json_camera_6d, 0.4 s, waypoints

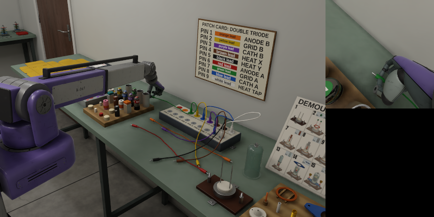R -60 -58 1694, -19 90 39, 60 -21 77, 0, tips 18 37 103, 20 59 103, 7 32 71, -8 28 64, -17 31 56. Base. Camera 708, 1 -90 -43
{"arm": {"position": [-0.060, -0.058, 1.694], "rotation": [-0.777, -0.380, 0.502, 0.601, -0.209, 0.771], "gripper": 0.000, "thumb": [0.018, 0.037, 0.103], "index": [0.020, 0.059, 0.103], "middle": [0.007, 0.032, 0.071], "ring": [-0.008, 0.028, 0.064], "little": [-0.017, 0.031, 0.056]}, "base": [0.000, 0.000, 0.000]}

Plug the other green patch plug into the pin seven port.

{"arm": {"position": [-0.019, -0.156, 1.591], "rotation": [-0.744, -0.417, 0.522, 0.657, -0.318, 0.683], "gripper": 0.000, "thumb": [0.019, 0.042, 0.101], "index": [0.020, 0.054, 0.101], "middle": [0.007, 0.032, 0.071], "ring": [-0.008, 0.029, 0.064], "little": [-0.017, 0.031, 0.057]}, "base": [0.000, 0.000, 0.000]}
